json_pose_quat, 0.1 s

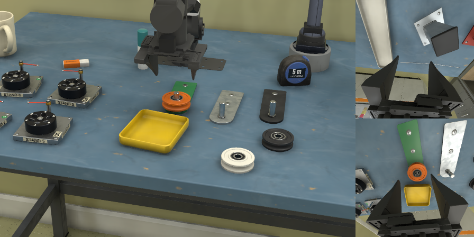R 301 -270 81, -3 -1 -100, -2 100 -1, 75. L 396 295 115, 6 0 -100, 6 100 1, 75. Camera 1391 -26 594, -85 -19 -49, -22 97 2
{"right": {"position": [0.301, -0.270, 0.081], "rotation": [0.015, 0.011, -1.000, 0.007], "gripper": 0.075}, "left": {"position": [0.396, 0.295, 0.115], "rotation": [0.032, 0.029, 0.999, 0.002], "gripper": 0.075}}

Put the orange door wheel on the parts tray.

{"right": {"position": [0.305, -0.269, 0.073], "rotation": [0.004, 0.007, -1.000, 0.006]}}
